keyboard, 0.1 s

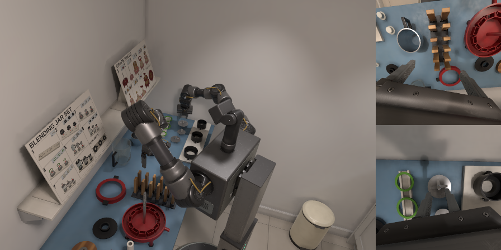R 103 1277 1796, 0 94 34, 100 0 -1, 32. L -76 1093 1129, 0 100 0, -56 0 -83, 110. Base. Camera 1364, 6 60 80, 99 -10 0

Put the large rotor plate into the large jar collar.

R> d1 f5 w2 q1
